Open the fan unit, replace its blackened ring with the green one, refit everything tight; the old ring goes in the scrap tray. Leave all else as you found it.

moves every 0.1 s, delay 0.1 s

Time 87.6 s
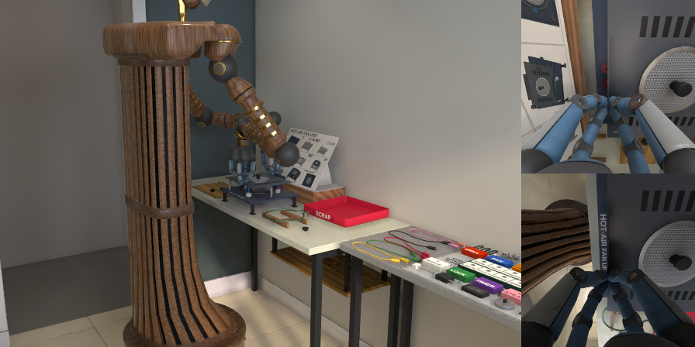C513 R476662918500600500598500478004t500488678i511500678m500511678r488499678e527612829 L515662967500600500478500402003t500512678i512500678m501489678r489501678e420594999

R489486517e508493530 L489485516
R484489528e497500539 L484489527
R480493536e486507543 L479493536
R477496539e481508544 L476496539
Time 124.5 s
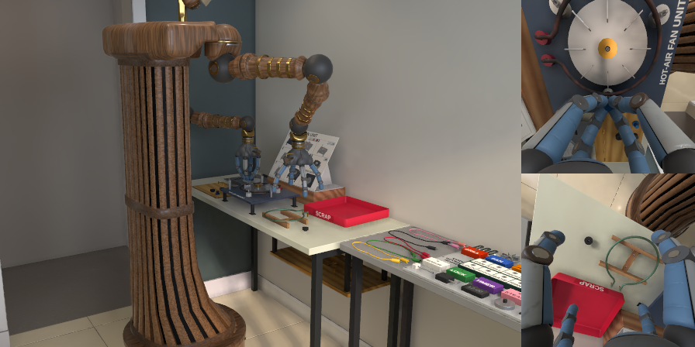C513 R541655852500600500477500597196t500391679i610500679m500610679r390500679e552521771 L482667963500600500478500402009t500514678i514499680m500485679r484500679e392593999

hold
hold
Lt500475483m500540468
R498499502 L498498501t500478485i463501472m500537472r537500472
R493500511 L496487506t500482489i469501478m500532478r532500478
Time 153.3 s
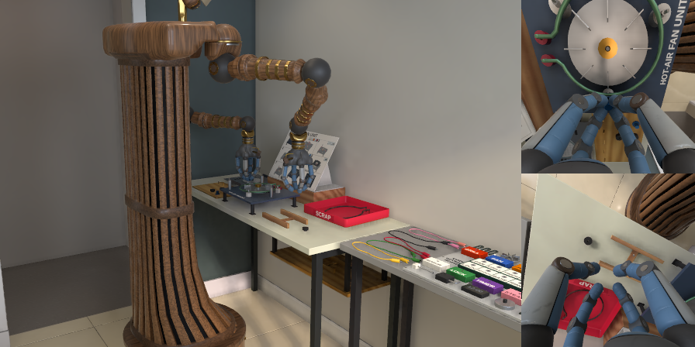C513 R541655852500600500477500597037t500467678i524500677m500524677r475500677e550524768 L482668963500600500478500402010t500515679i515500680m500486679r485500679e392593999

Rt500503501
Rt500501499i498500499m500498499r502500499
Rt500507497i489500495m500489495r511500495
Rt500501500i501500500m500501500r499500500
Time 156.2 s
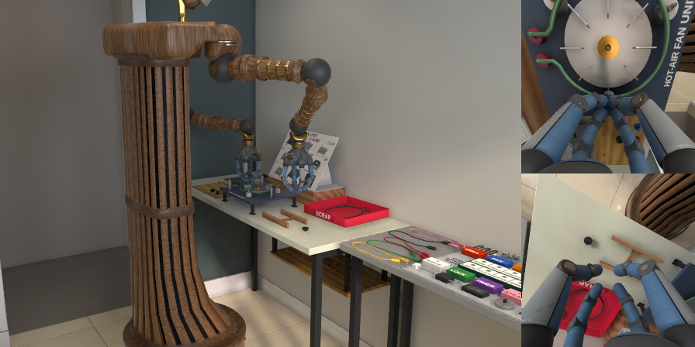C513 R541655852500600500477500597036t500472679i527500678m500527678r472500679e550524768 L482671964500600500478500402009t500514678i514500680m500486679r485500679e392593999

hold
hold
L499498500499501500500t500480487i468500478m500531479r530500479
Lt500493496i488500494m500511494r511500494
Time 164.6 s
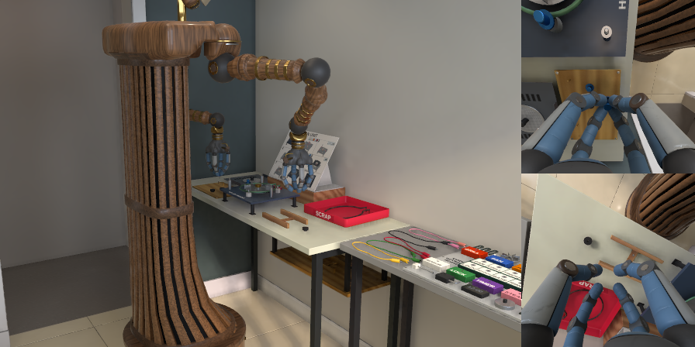C513 R540655852500600500477500597036t500472679i527500678m500527678r472500679e550524768 L441666980500600500478500402010t500515679i517500679m500485679r486500679e346576999

L529487461
L531496457
L531499456
L530500457e553528488
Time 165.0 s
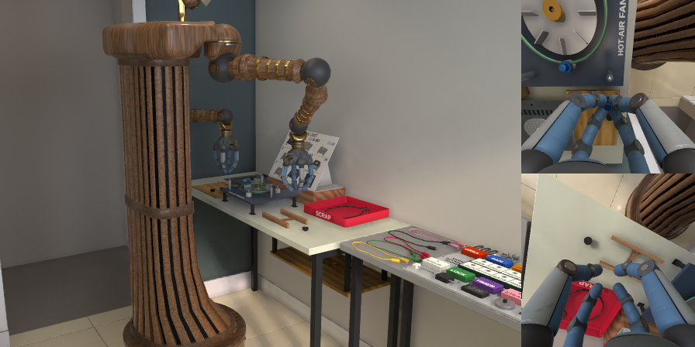C513 R541655852500600500477500597036t500472679i527500678m500527678r472500679e550524768 L453659964500600500478499402010t500515679i517500679m500485679r486500679e365587999

L530500457
L530499458
L530499458
L530500458i486499493r511501494e548521474
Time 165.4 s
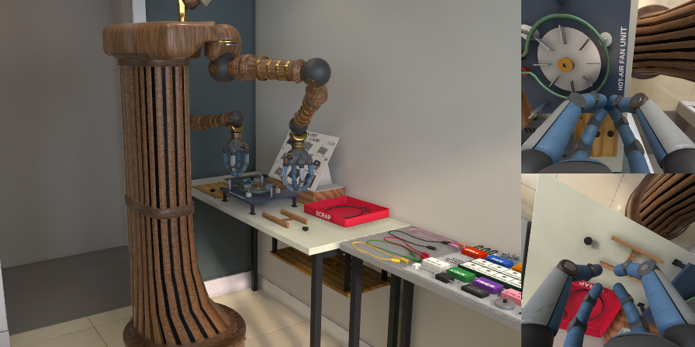C513 R541655852500600500477500597036t500472679i527500678m500527678r472500679e550524768 L467658944499600500478499402010t500515679i516500679m500485679r486500679e388599999

L529502458e546518472
L528505460e542514473
L521514469e536501487
L513522481e525495497
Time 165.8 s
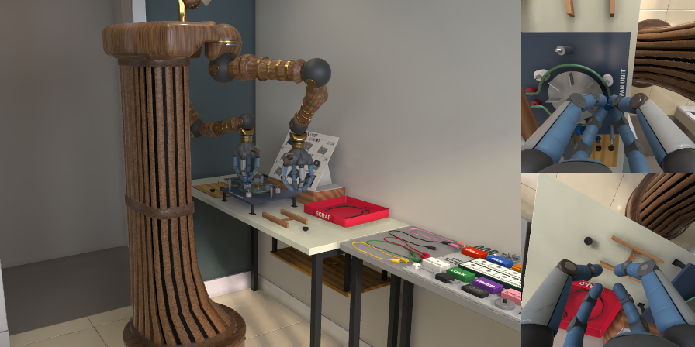C513 R541655852500600500477500597036t500472679i527500678m500527678r472500679e550524768 L482660923499600500478499402010t500515679i516499679m500485679r486500679e409608998

L506520492e509498499
L501513499
hold
L498501501500500499500
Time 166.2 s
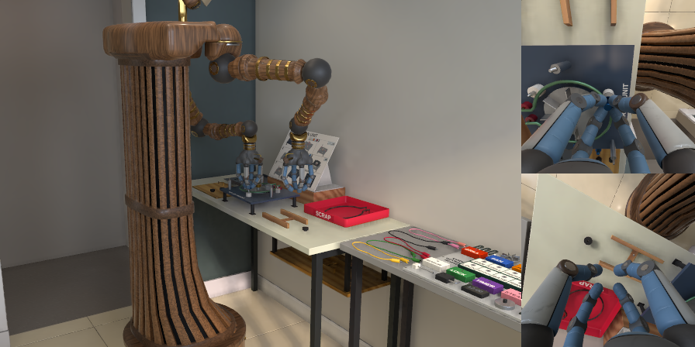C513 R541655852500600500477500597036t500472679i527500678m500527678r472500679e550524768 L484668920499600500478500402010t500515679i516499679m500485679r486500679e415607996

hold
hold
Lt501491495i487501492m501514492r511500494
hold
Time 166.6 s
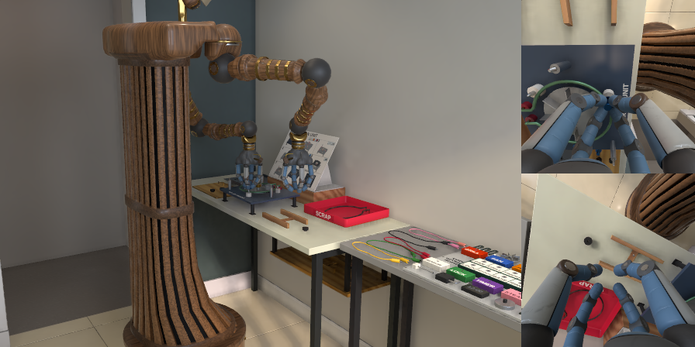C513 R541655852500600500477500597036t500472679i527500678m500527678r472500679e550524768 L484668920500600500478500402010t500515679i516499679m500485679r486500679e415607997

L498499501
hold
hold
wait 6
L497500501
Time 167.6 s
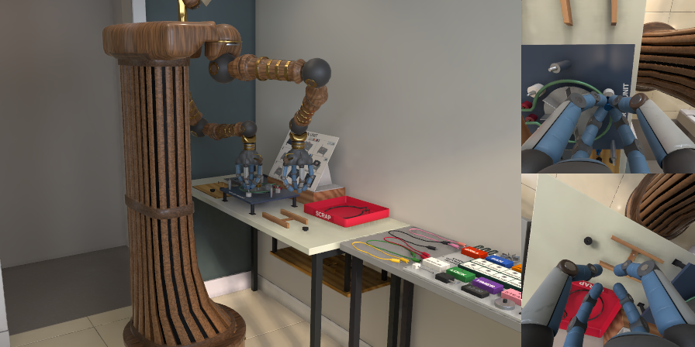C513 R541655852500600500477500597036t500472679i527500678m500527678r472500679e550524768 L484668920500600500478500402010t500515679i516500679m500485679r486500679e415607997

L497501501
L497503500
L498504500
L499504500
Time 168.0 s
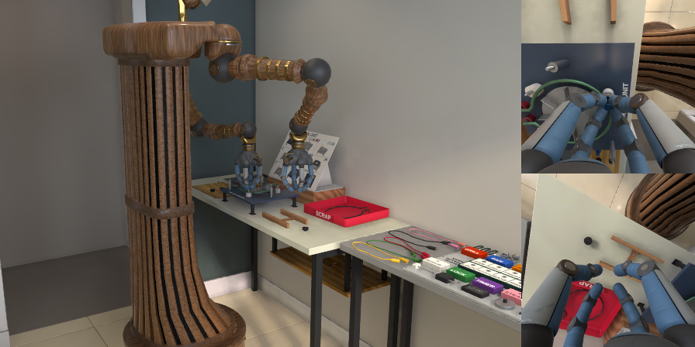C513 R541655852500600500477500597036t500472679i527500678m500527678r472500679e550524768 L484669920500600500478500402010t500515679i516500679m500485679r486500679e414607997

L499503500
hold
hold
hold
L499500501t501484491i477501486m502523486r520500488
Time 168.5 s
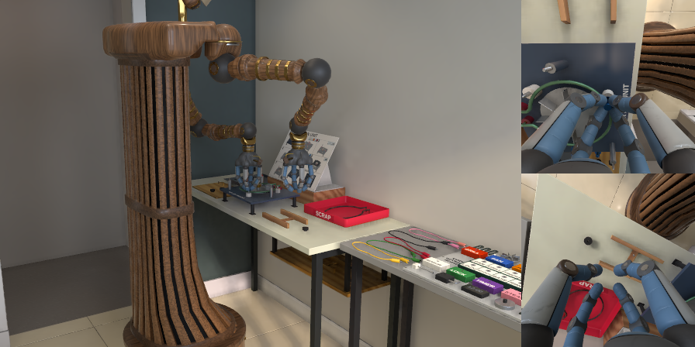C513 R541655852500600500477500597036t500472679i527500678m500527678r472500679e550524768 L484671920500600500478500402010t500515679i516500679m500485679r486500679e414608997

L499501501t501476484i466501475m502535474r532500477
L498504500t501472481i461501470m501539469r537500472
L498506500t501473481
L499507501t501473481i460498469m498539469
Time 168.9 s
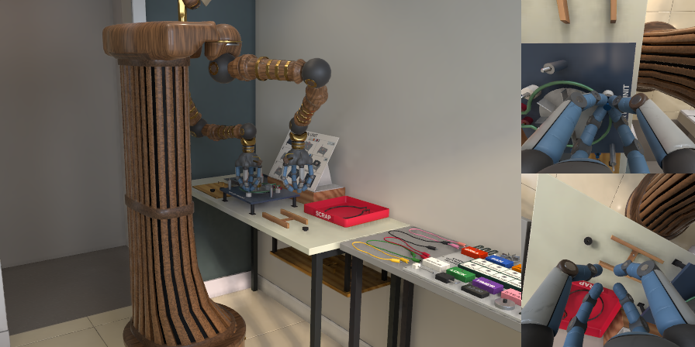C513 R541655852500600500477500597036t500472679i527500678m500527678r472500679e550524768 L484671920500600500478500402009t500514679i516501679m502485679r487499679e413608997

L499509501t501473482i461496470r535504474
L499512501i461497471r537503471
L499515501
hold
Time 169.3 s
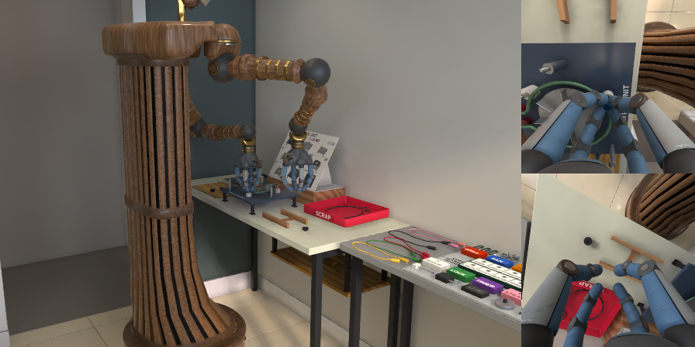C513 R540655852500600500477500597036t500472679i527500678m500527678r472500679e550524768 L484672920501600500478500402009t500514678i516503679m504486679r488497678e413608997

hold
L499510501
L499505501
L499501501e503498501
L499497501
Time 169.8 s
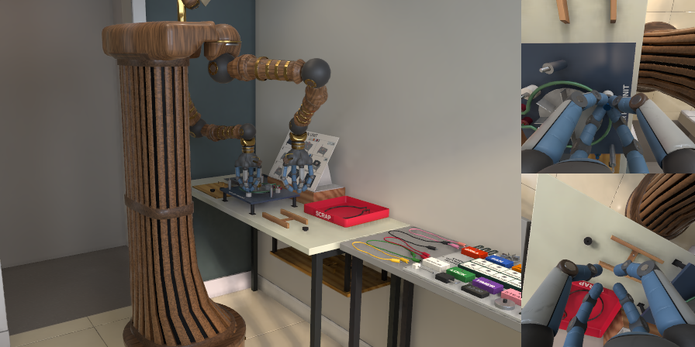C513 R541655852500600500477500597036t500472679i527500678m500527678r472500679e550524768 L484672920500600500478500402009t500514679i516503679m504486679r488497678e413608996

L499496501
hold
hold
hold
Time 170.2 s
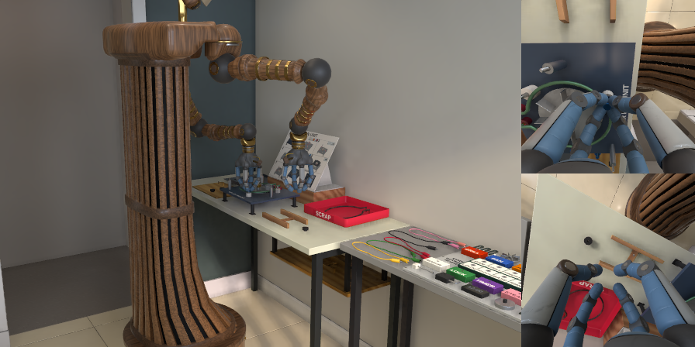C513 R541655852500600500477500597036t500472679i527500678m500527678r472500679e550524768 L484672920500600500478500402009t500514679i516503679m504486679r488497678e413608997

Lt500479486i469498479m497530479r529502479
L500497501500501500500t500493496i489499494m499511494r510501494
Lt500501500i501500500m500499500r499500500
Lt500501500r499500500
Lt500501500i502500500m500498500r498500500
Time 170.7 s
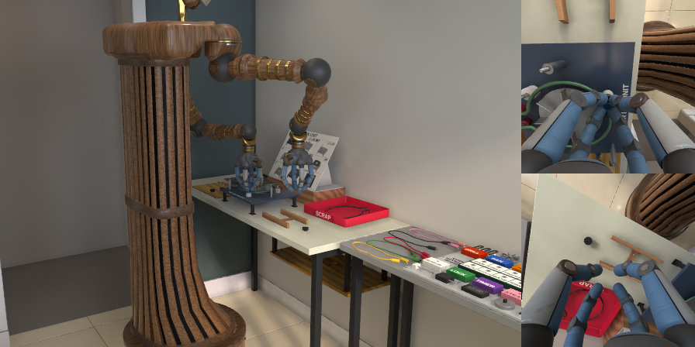C513 R541655852500600500477500597036t500472679i527500678m500527678r472500679e550524768 L484671920500600500477500403012t500516679i518503679m504485679r486498679e413607997

L499498500t500501499i502500499m500498499r498500499
Lt500504499i505499500m499494500r494500500
Lt500510499i508498500m498491500r489501500
Lt500508499i506498500m497492500r491502500
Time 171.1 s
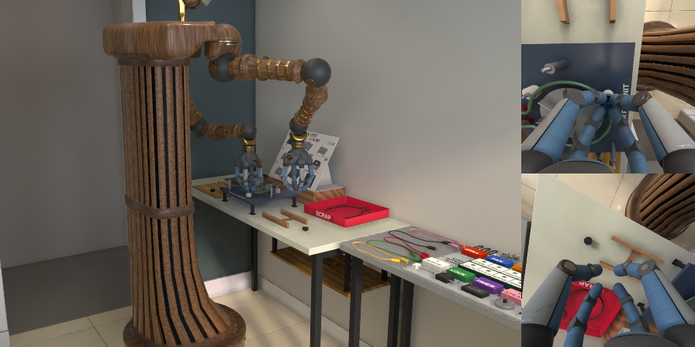C513 R541655852500600500477500597036t500472679i527500678m500527678r472500679e550524768 L484671920500600500477500403019t500519679i521503679m504481679r482498678e414607997

Lt500505500i503498500r494502500
L499498500
L499487500
L497476503m499499500
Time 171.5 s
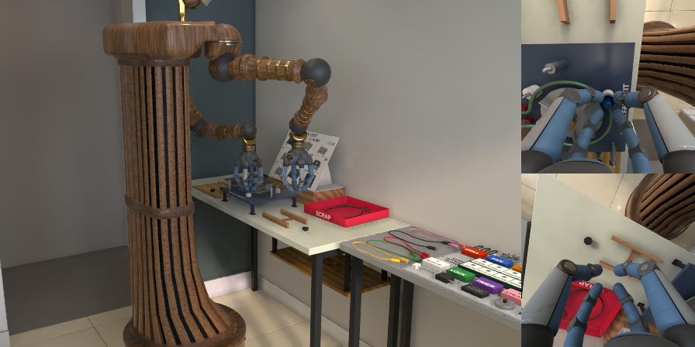C513 R541655852500600500477500597036t500472679i527500678m500527678r472500679e550524768 L484670920500600500477500403032t500526679i526501679m501475678r475500678e414607997

L491473515e495490514
L485475529e484485523
L480484540500500500500e471484527
L477494546e462482528
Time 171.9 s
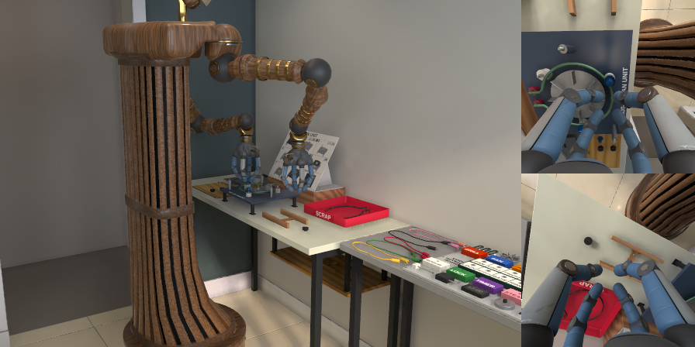C513 R541655852500600500477500597036t500472679i527500678m500527678r472500679e550524768 L480659929501600500477500403033t500526679i526501679m500474678r475500678e410603999

L475499548e458480527
L476500548e458478524
L477499547e458477521
L477499547e458476518
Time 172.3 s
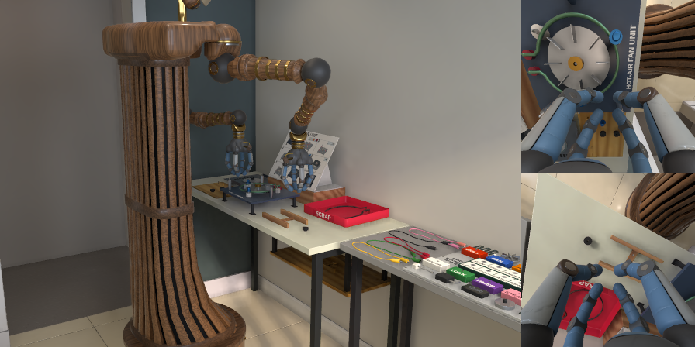C513 R540655852500600500477500597036t500472679i527500678m500527678r472500679e550524768 L470658951501600500477500403033t500526679i526500679m500474678r475500678e391594999

L476500548e457476515
L476500548e458476512
L476501548500499500500e460476509
L476504546e462477506
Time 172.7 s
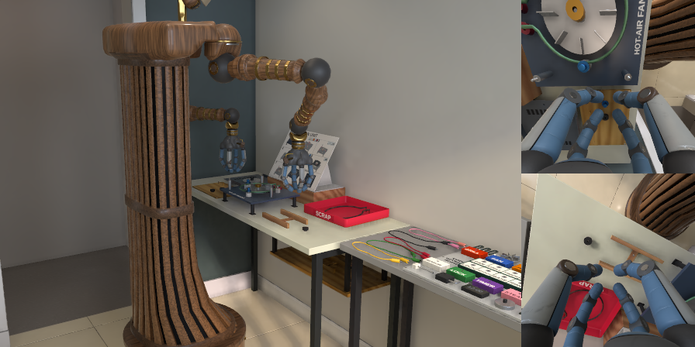C513 R541655852500600500477500597036t500472679i527500678m500527678r472500679e550524768 L460658972500600500477500403033t500526679i526500679m500474678r475500678e371583999

L479516541
L483529534
L490541520
L496546508e501514492
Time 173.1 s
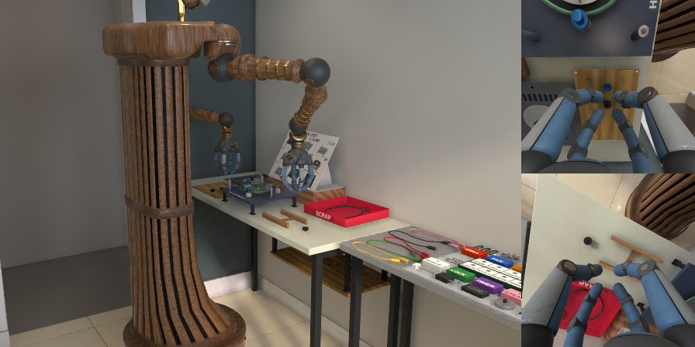C513 R540655852500600500477500597036t500472679i527500678m500527678r472500679e550524768 L452668989500600499478499403033t500526679i526500679m500474678r475500678e356577999

L498541501e506514493
L499531500
L499516499
L499504499
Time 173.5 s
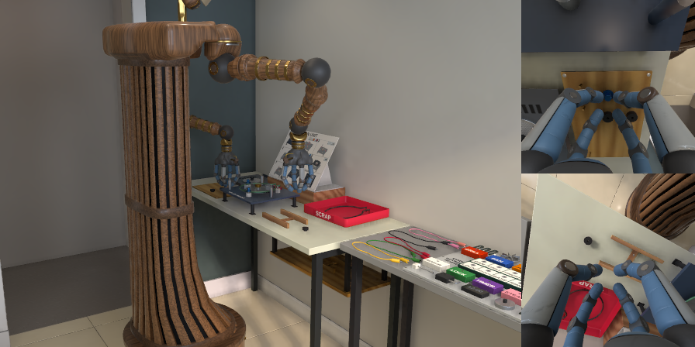C513 R541655852500600500477500597036t500472679i527500678m500527678r472500679e550524768 L452685990500600499478499403033t500526679i526500679m500474678r475500678e357583999

hold
hold
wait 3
L500499499
hold
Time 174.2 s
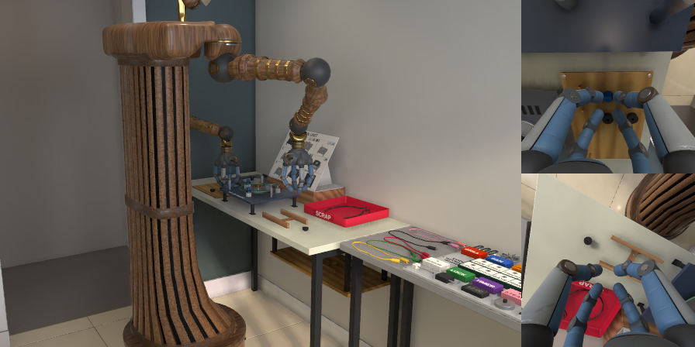C513 R541655852500600500477500597036t500472679i527500678m500527678r472500679e550524768 L452685990500600500478500403033t500526679i526500679m500474678r475500678e357583999

hold
hold
L499507500
L499513500
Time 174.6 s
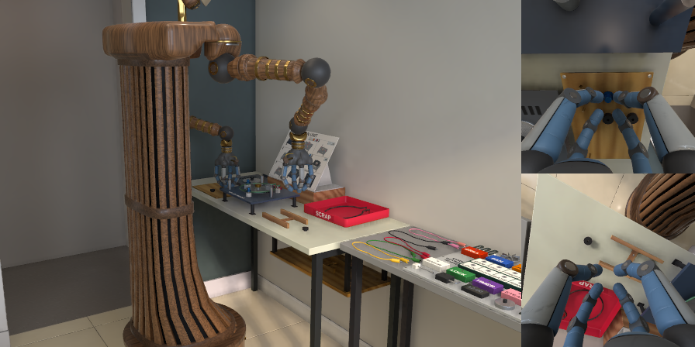C513 R540655852500600500477500597036t500472679i527500678m500527678r472500679e550524768 L452685990500600500478500403033t500526679i526500679m500474678r475500678e357583999

L499514499
L499512499
L499508500
L499504500
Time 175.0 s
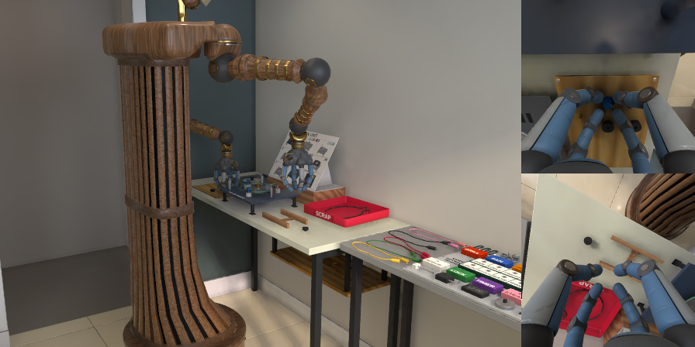C513 R541655852500600500477500597036t500472679i527500678m500527678r472500679e550524768 L452691990500600500478500403033t500526679i526500679m500474678r475500678e358586999

L499502500
L499501500
L499501500
Lt500498500i497500500m500502500r502500500
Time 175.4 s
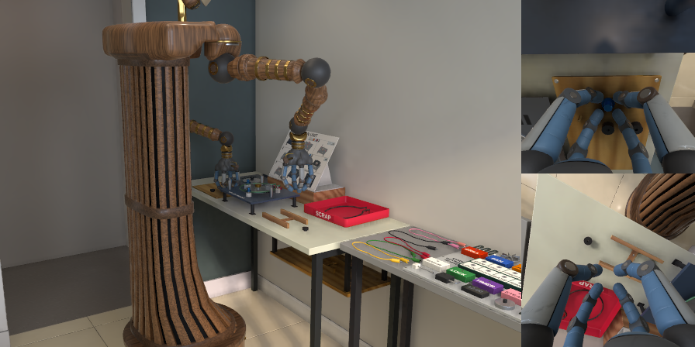C513 R540655852500600500477500597036t500472679i527500678m500527678r472500679e550524768 L452692990500600500478500403033t500526679i526500679m500474678r475500678e358587999

Lt500495500i495500500m500504500r504500500
Li495500500
Lt500495500i494500499m500504500r504500500
Lt500495500i494500499m500504500r505500500
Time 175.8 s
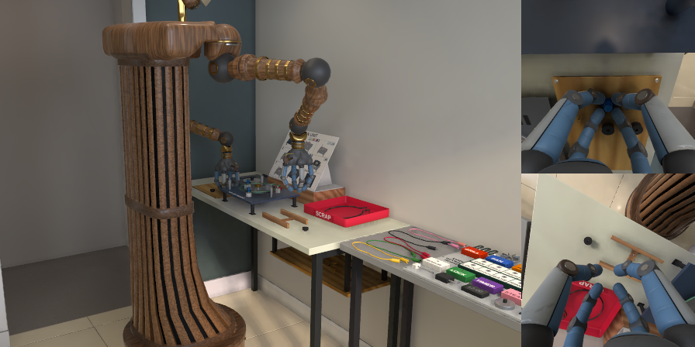C513 R541655852500600500477500597036t500472679i527500678m500527678r472500679e550524768 L452692990500600500478500403025t500522679i521500679m500477679r478500679e358587999

Lt500495500i495500500m500504500
Lt500495500i496500500m500505500r505500500
Lt500495500i495500500m500505500r505500500
Lt500495500i495500500m500505500r505500500
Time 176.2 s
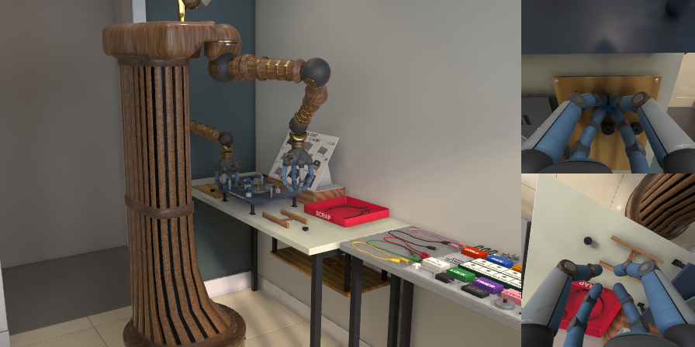C513 R540655852500600500477500597036t500472679i527500678m500527678r472500679e550524768 L452692990500600500478500403015t500516679i516500679m500482679r482500679e358587999

Lt500499499i498500499m500501499r502500499
Lt500497497i494500496m500506496r507500496
Lt500494495i489500493m500510493r511500493
Lt500492496i488500493m500512494r512500493
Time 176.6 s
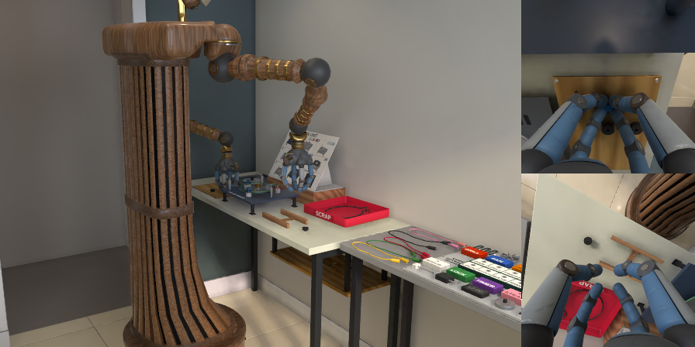C513 R540655852500600500477500597036t500472679i527500678m500527678r472500679e550524768 L452692990500600500478500403013t500515679i515500679m500483679r483500679e358587999

Li488499493m500511494
hold
hold
L499488500r512500493
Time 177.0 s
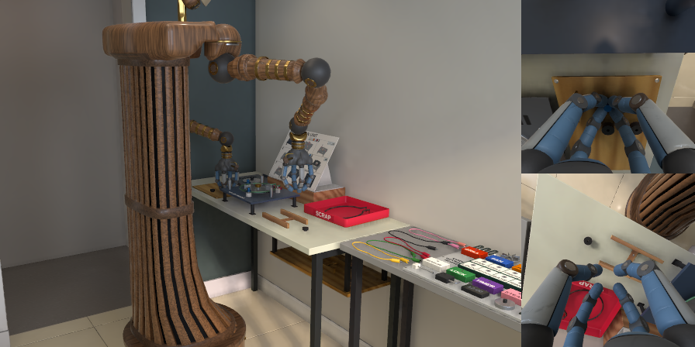C513 R540655852500600500477500597036t500472679i527500678m500527678r472500679e550524768 L452692990500600500478500403011t500514678i515500679m500483678r484500679e358587999

L499474500e499488508
L498462500e498483511
L499455499e498482511
L502451497
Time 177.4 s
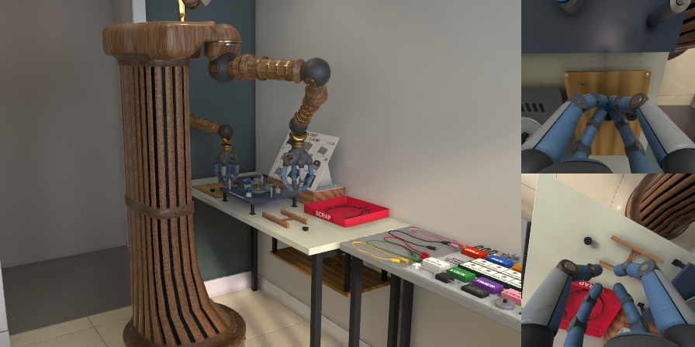C513 R541655852500600500477500597036t500472679i527500678m500527678r472500679e550524768 L452680990501600500478500403011t500514678i515500679m500483678r484500679e356582999

L508452493
L519461486
L530472478500500501500e541505508
L538485472e552512504
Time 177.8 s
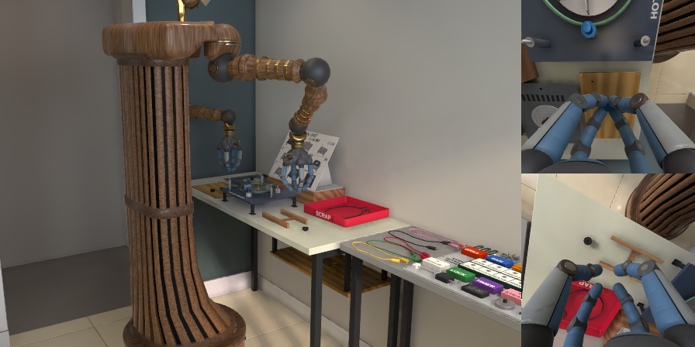C513 R540655852500600500477500597036t500472679i527500678m500527678r472500679e550524768 L458661986501600500478500403011t500514678i515500679m500483678r484500679e360577999

L541495470e555516499
L541500469e554518494
L541500469e553516491
L540499469e552514489
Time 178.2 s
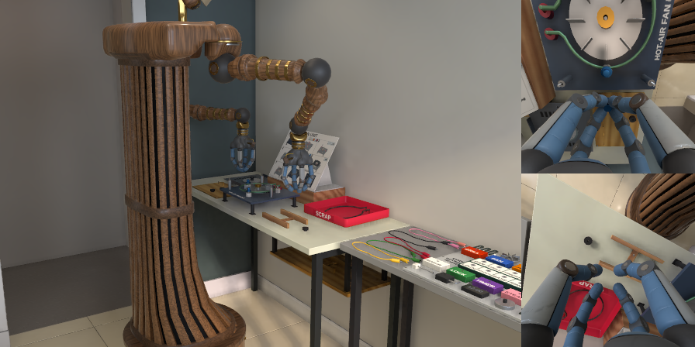C513 R541655852500600500477500597036t500472679i527500678m500527678r472500679e550524768 L477658972499600500478500403011t500514678i515500679m500483678r484500679e383584999

L540499469e551512487
L540500470e551509486
L540500470e549507484
L540499471e548505482
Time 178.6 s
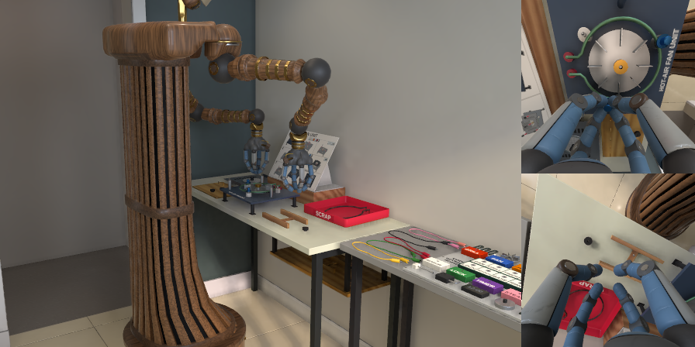C513 R541655852500600500477500597036t500472679i527500678m500527678r472500679e550524768 L495658958499600500478500403011t500514678i514500679m500483678r484500679e407589999

L540499471e547502480
L540502470e546501478
L539505472e542500477
L529514479e529503480
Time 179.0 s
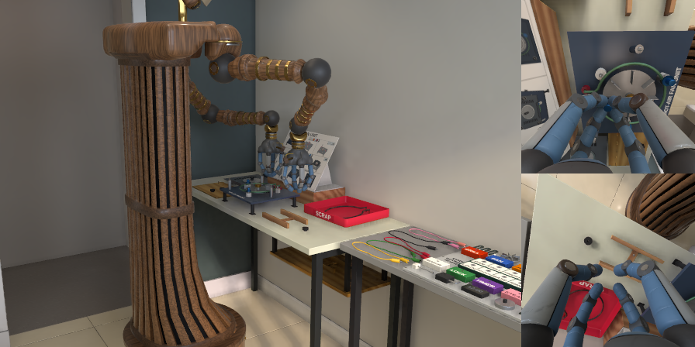C513 R541655852500600500477500597036t500472679i527500678m500527678r472500679e550524768 L514659944498600500478499403011t500514678i514500679m500483678r484500679e429590999

L517522488e515506485
L507519496
L501512501
L498506502
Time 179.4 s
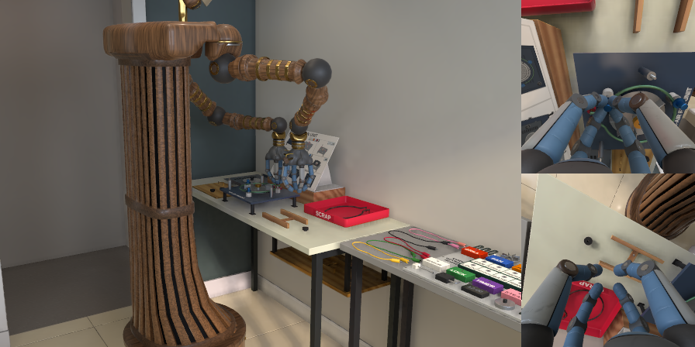C513 R541655852500600500477500597036t500472679i527500678m500527678r472500679e550524768 L521667938499600500478500403011t500514678i514500679m500483678r484500679e437592999

L498501501
hold
hold
hold
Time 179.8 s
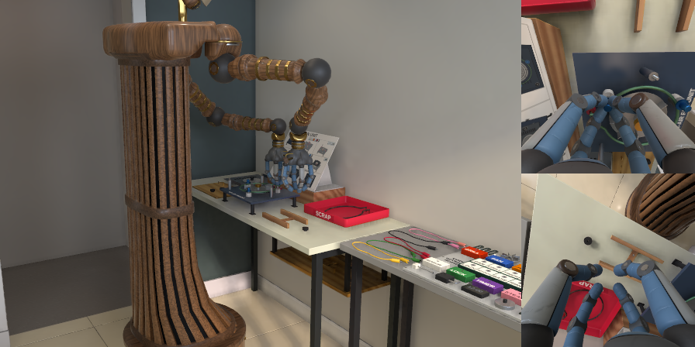C513 R541655852500600500477500597036t500472679i527500678m500527678r472500679e550524768 L521668939500600500478500403011t500514678i514500679m500483678r484500679e437593999

hold
hold
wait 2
L499501500
L499502499t500494497r512499493
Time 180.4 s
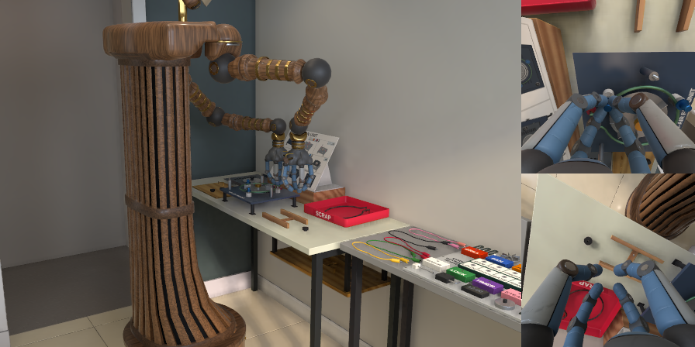C513 R541655852500600500477500597036t500472679i527500678m500527678r472500679e550524768 L521668939500600500478500403011t500514678i514500679m500483678r484500679e436593999

L498503499
L498503500
L498504500
L499504500
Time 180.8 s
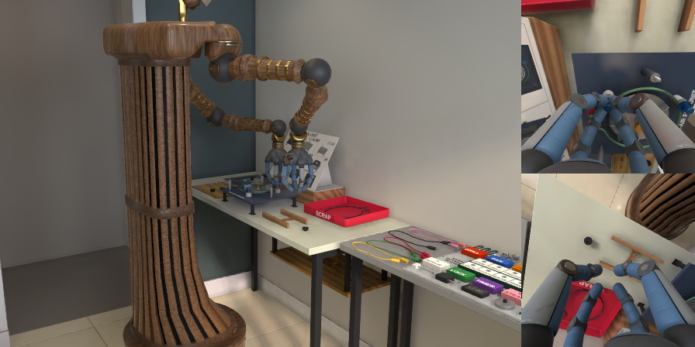C513 R541655852500600500477500597036t500472679i527500678m500527678r472500679e550524768 L521670939500600500478500403011t500514678i514500679m500483678r484500679e436593999

hold
hold
hold
Lt500488492i479499486m500520487r522499486
L499501500t500479486i467499476m500532478r534499476
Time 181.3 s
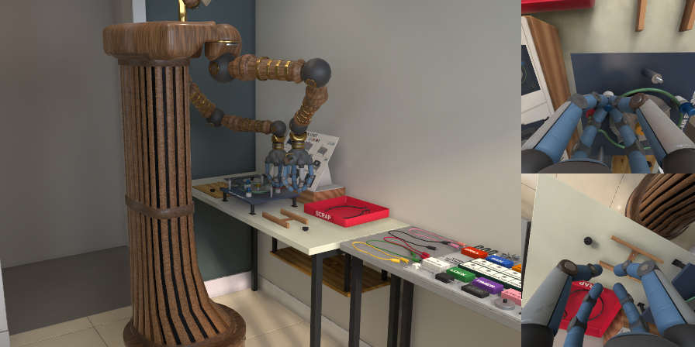C513 R541655852500600500477500597036t500472679i527500678m500527678r472500679e550524768 L521671939500600500478500403011t500514678i514500679m500483678r484500679e436594999

L499503500t500476483i463499471m500537472r538499471
L499505500i462499470r539499470
L499507500t500476483i463500471r538500471
L499510500
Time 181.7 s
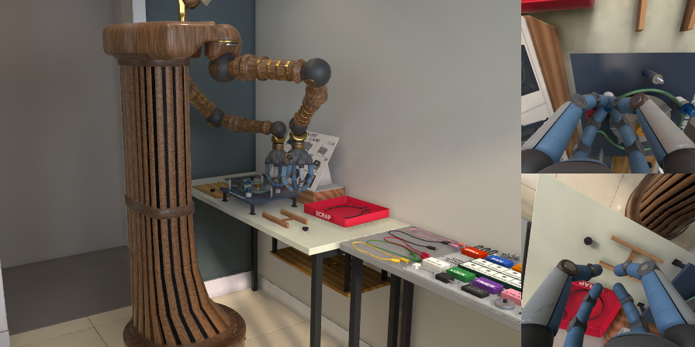C513 R540655852500600500477500597036t500472679i527500678m500527678r472500679e550524768 L521671938500600500478500403009t500512677i514500678m500483678r484500679e436594999

L499512500e501502498
L499515501e501502498
L499515500
L499514500
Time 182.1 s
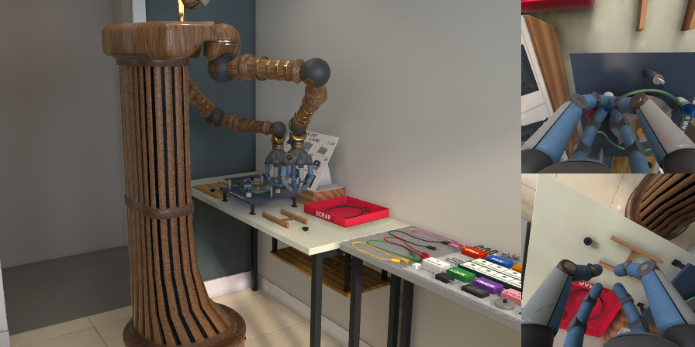C513 R540655852500600500477500597036t500472679i527500678m500527678r472500679e550524768 L521672939500600500478500403009t500512677i514500678m499483678r484500679e437594999

L499510500
L499506500
L499501500
L499497500
